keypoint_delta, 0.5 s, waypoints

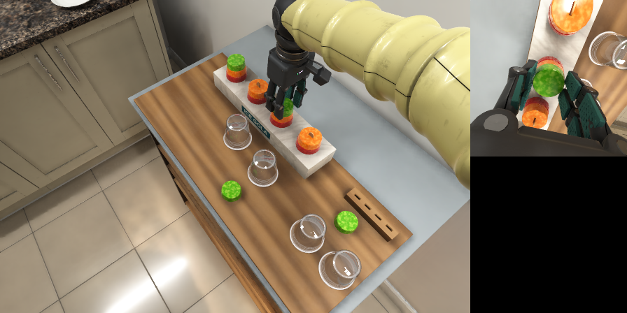R 99 556 460, 1 100 0, -80 0 -60, 45. Camera 1566, -3 87 49, 100 3 0

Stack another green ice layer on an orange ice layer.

R500505500511500508490500492
